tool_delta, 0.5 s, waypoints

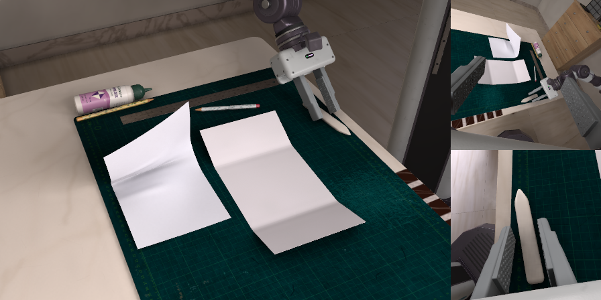R 181 573 763, 40 70 -59, -83 0 -56, 31. L 357 195 521, -90 40 19, 7 -30 95, 104. Camera 583, -1 65 76, 100 1 0

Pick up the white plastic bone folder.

R499499503500500500478 L500499500500500500500
